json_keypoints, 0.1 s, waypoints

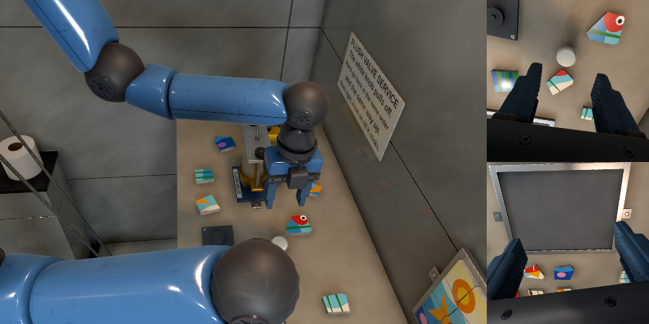R 328 -324 198, 0 0 -100, 0 100 0, 94. L 507 -32 152, 0 0 -100, 99 -13 0, 54. Base. Camera 253 -473 722, 25 68 -69, 96 -29 6
{"right": {"points": [327.4, -324.3, 317.7, 327.5, -381.3, 197.8, 327.5, -267.3, 197.7]}, "left": {"points": [506.7, -32.4, 272.5, 543.2, -36.7, 152.4, 469.8, -26.9, 152.6]}, "base": [0.0, 0.0, 0.000]}

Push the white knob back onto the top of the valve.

{"right": {"points": [328.0, -324.6, 318.2, 328.2, -381.5, 198.2, 328.2, -267.5, 198.2]}, "left": {"points": [505.1, -52.5, 192.5, 542.5, -54.5, 72.7, 468.6, -50.4, 72.3]}, "base": [0.2, -0.4, 0.000]}
